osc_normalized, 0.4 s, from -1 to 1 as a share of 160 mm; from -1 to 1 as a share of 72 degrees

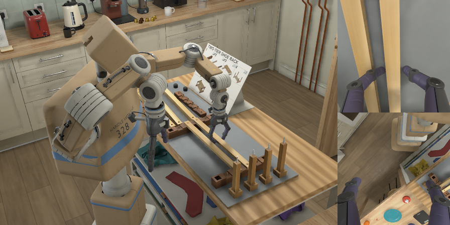R 284 -200 409, 0 0 -100, 0 100 0, 126, tips 0 -74 146, 0 74 147. L 377 389 60, 2 -1 -100, 71 71 0, 33, tips 0 25 145, 0 -25 146. Base. Camera 629 -1106 1161, -27 80 -53, 96 29 -5

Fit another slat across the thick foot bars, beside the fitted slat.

[0.001, 0.002, 0.000, 0.000, 0.000, 0.000, -1.00, 0.000, 0.000, 0.000, 0.000, 0.000, 0.000, -0.005, -0.002, 0.043, 0.000, 0.000, 0.000, 0.35, 0.000, -0.001, 0.006, 0.000, 0.000, 0.000, 0.000, 0.000, 0.000]
